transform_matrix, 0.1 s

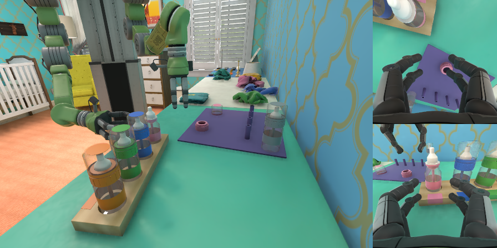R 463 175 76, 28 95 -13, 96 -28 0, 61, tips 19 -39 147, 18 38 146, -18 38 147, -18 -39 147. L 425 357 144, 1 0 -100, -100 1 -1, 52, tips 19 34 147, 18 -34 147, -18 -34 146, -18 34 146. Base. Camera 1030 344 322, -91 5 -40, 7 100 -5
right matrix: 0.041 0.960 0.278 0.463 0.128 -0.281 0.951 0.175 0.991 -0.003 -0.134 0.076; gripper: 0.061; thumb: 0.019 -0.039 0.147; index: 0.018 0.038 0.146; middle: -0.018 0.038 0.147; ring: -0.018 -0.039 0.147
left matrix: -0.013 -1.000 0.006 0.425 -1.000 0.013 -0.002 0.357 0.002 -0.006 -1.000 0.144; gripper: 0.052; thumb: 0.019 0.034 0.147; index: 0.018 -0.034 0.147; middle: -0.018 -0.034 0.146; ring: -0.018 0.034 0.146
base: 0.000 0.000 0.000

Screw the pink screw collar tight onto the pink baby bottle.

right matrix: 0.036 0.973 0.227 0.466 0.134 -0.230 0.964 0.193 0.990 -0.005 -0.139 0.062; index: 0.018 0.039 0.146; ring: -0.018 -0.040 0.147
left matrix: 0.146 -0.989 -0.001 0.402 -0.989 -0.146 0.006 0.396 -0.006 0.000 -1.000 0.111; gripper: 0.053; ring: -0.018 0.035 0.146
